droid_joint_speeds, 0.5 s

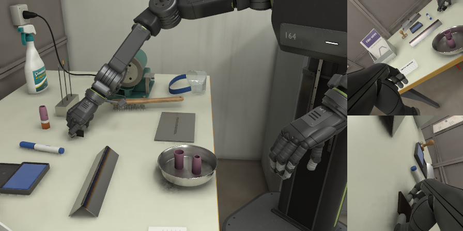R joints 77 52 -121 62 -127 9 -159, 618 -450 -1, 20 -38 -90, 90 44 1, 15, tips 13 20 90, 14 59 91, 5 37 58, -8 34 53, -17 33 47. L joints 92 64 -106 120 62 -44 35, 488 192 161, 0 0 -100, -85 53 0, 49, tips 13 -8 105, 18 -70 105, 3 -70 105, -10 -71 102, -23 -73 92. Torso joints 671. Camera 955 409 479, -59 -69 -43, -76 65 1

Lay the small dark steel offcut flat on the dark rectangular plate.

[0.23, 0.11, -0.10, 0.21, 0.10, 0.11, -0.09, 0.99, -0.001, -0.012, 0.005, -0.002, 0.012, 0.008, 0.000, 0.000, -0.008, 0.000, 0.000, -0.007, -0.001, 0.001, -0.004, 0.00, 0.00, 0.00, 0.00, 0.00, 0.00, 0.00, 0.39, 0.000, 0.000, 0.000, 0.000, 0.000, 0.000, 0.000, 0.000, 0.000, 0.000, 0.000, 0.000, 0.000, 0.000, 0.000, 0.001]
